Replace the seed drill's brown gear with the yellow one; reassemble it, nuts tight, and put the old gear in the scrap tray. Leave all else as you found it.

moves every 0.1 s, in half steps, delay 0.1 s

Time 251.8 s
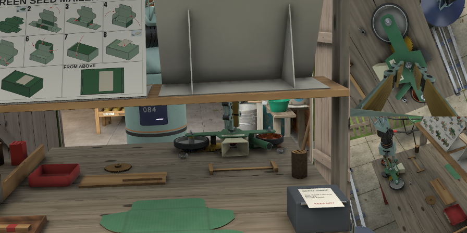C512 R548602706500600500555500583032e526408744

R549488470500482500500
R566492460500476500500
R577498451500470500500
R581500451500468500500
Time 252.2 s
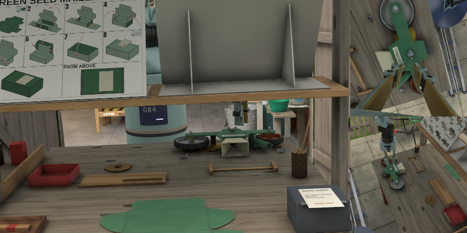C512 R560599698499600500542500591032e532411745

R583502449500468498500
R581508451498468498500
R574520454498470498500
R564534461498472496500
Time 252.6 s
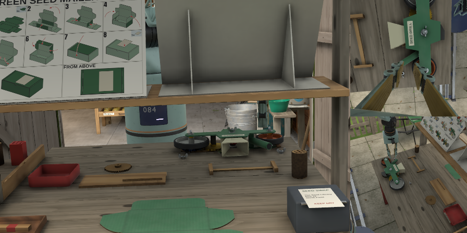C512 R578600687498600501518499598032e542420741

R545550470496474496500
R528558482496480496500
R515552493496486496500
R504538496496492498500
